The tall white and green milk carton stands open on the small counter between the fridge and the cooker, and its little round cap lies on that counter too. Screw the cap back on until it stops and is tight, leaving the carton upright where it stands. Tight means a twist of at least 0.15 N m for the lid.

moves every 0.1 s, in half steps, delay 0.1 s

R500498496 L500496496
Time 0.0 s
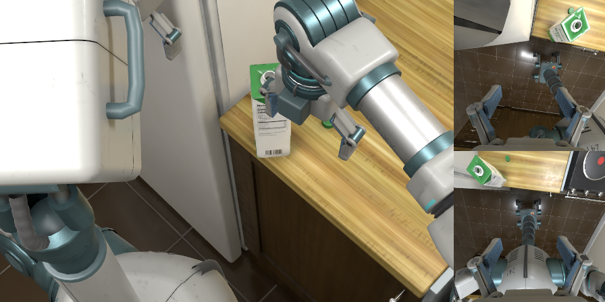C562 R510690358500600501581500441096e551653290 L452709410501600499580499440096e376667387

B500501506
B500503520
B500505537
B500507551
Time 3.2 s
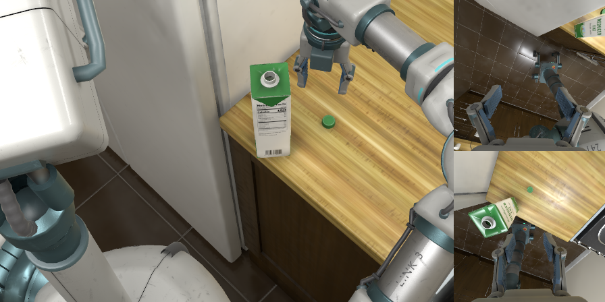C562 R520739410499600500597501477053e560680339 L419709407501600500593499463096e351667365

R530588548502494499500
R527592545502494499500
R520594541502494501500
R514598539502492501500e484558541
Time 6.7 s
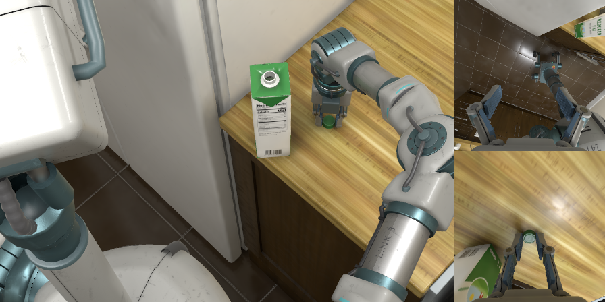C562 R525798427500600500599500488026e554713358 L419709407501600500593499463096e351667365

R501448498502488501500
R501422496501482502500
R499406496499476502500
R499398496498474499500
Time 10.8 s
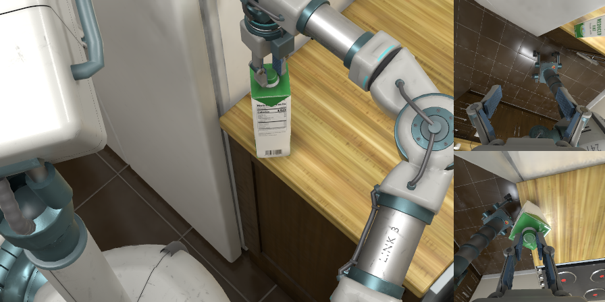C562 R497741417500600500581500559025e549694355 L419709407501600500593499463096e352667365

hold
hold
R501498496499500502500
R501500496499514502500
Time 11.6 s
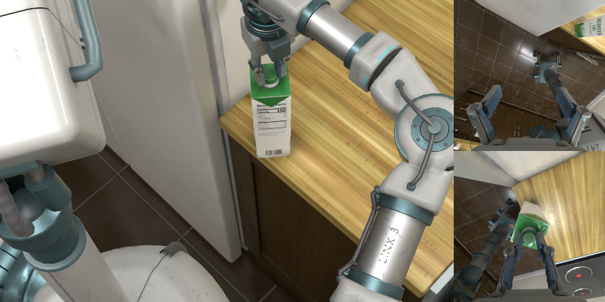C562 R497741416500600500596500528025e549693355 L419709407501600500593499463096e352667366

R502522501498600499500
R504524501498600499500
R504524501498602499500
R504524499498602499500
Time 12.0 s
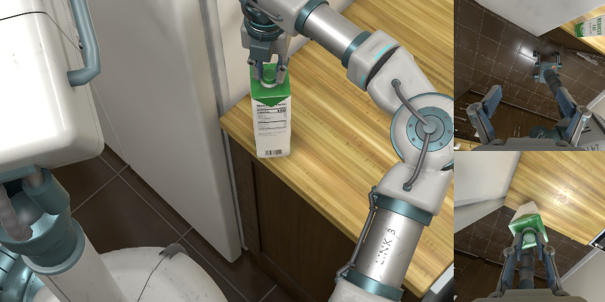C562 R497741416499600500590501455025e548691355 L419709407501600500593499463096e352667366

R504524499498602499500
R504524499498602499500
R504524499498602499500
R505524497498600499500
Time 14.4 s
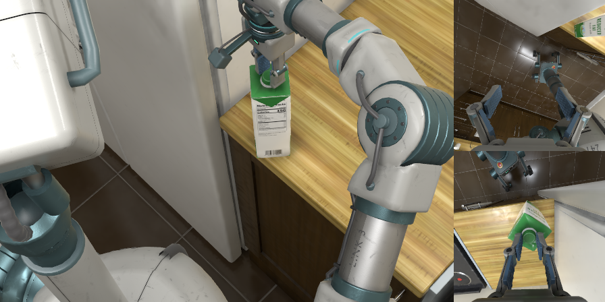C562 R497742417500600501439499579025e537673348 L419709407501600500593499463096e352667366

R503524497498508499500
R503524497496508499500
R503524497496508501500
R502498501500498500500
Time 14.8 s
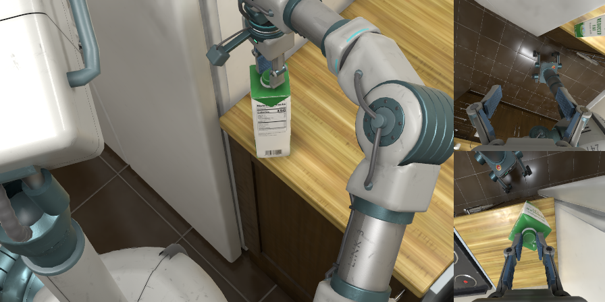C562 R497742417500600501443499582025e537673348 L419709407501600500593499463096e352667366

R502498501500496500500
hold
hold
hold
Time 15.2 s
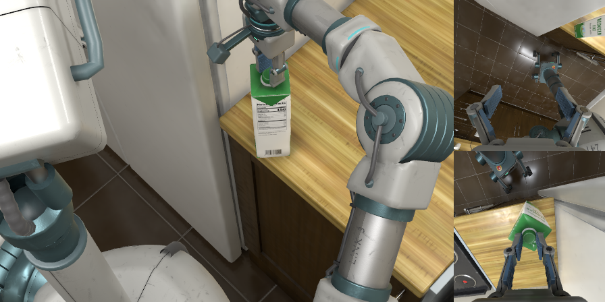C562 R497742417499600500442500581025e537673348 L419709407501600500593499463096e352667366

R503500497502500501514
hold
hold
R501498496
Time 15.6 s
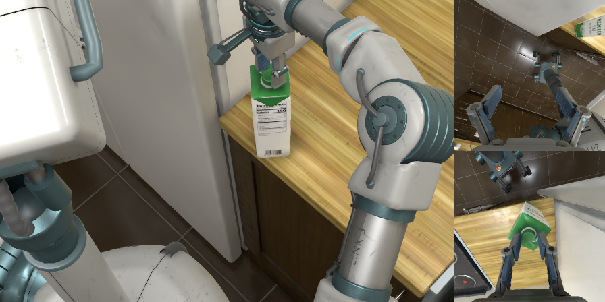C562 R497742417499600501442499581040e538673348 L419709407501600500593499463096e352667366

R499488496500500500506
R501468496
R502448492500500500506
R505430483
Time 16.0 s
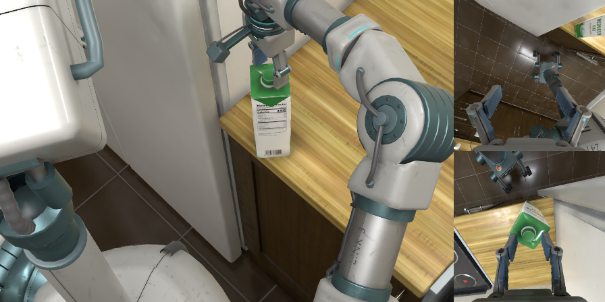C562 R497738417499600501442499581048e537671347 L419709407501600500593499463096e352667365

R508426465500500500506
R513438444
R520456427500500500506
R523470417498500499500
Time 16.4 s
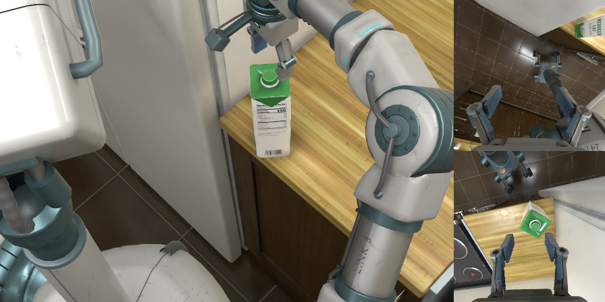C562 R499724409500600501442499581060e542664337 L419709407501600499593499463096e352667366

R520482418498500499506
R515488438e522482458
R511492460
R505496481
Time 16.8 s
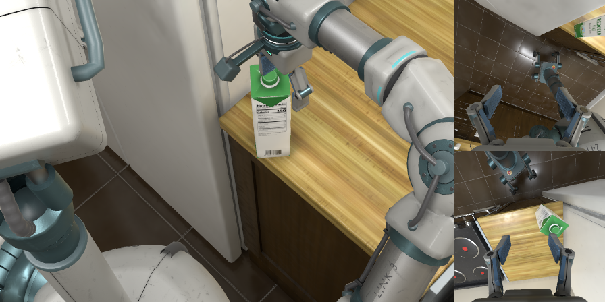C562 R503721394500600502441499581070e548659326 L419709407501600500593499463096e352667366

hold
hold
hold
hold
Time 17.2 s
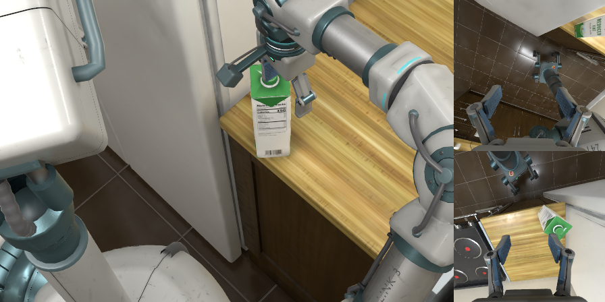C562 R503721393500600501441499581070e548659326 L419709407501600499593499463096e352667366

hold
R502498494
R504498495
hold
hold
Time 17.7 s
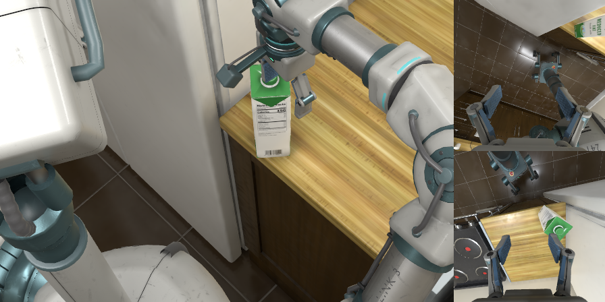C562 R503721393500600501441499581070e549659326 L419709407501600500593499463096e352667366

R501498496
hold
hold
hold
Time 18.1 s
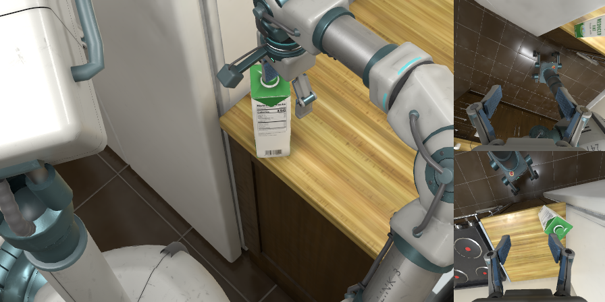C562 R503721393500600501441500581070e549659326 L419709407501600500593499463096e352667366

hold
hold
hold
hold
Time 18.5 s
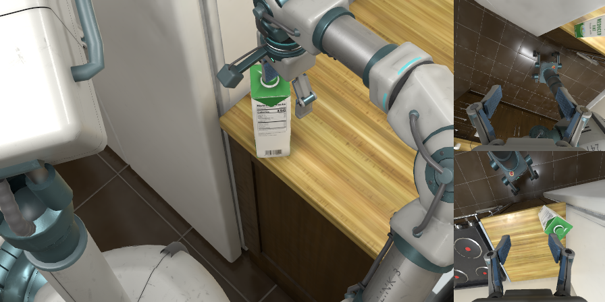C562 R503721393500600501441500581070e549659326 L419709407501600500593499463096e352667366

hold
hold
hold
hold
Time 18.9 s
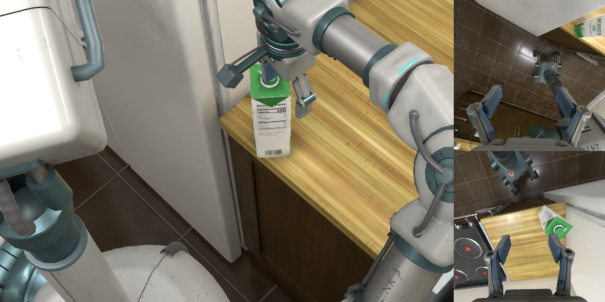C562 R503721393500600501441500581070e549659326 L419709407501600500593499463096e352667366

hold
hold
hold
hold
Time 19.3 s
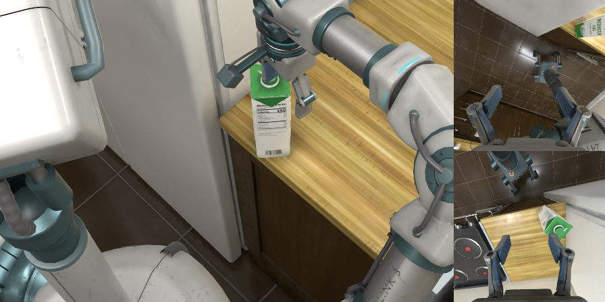C562 R503721393500600501441500581070e549659326 L419709407501600500593499463096e352667366

done
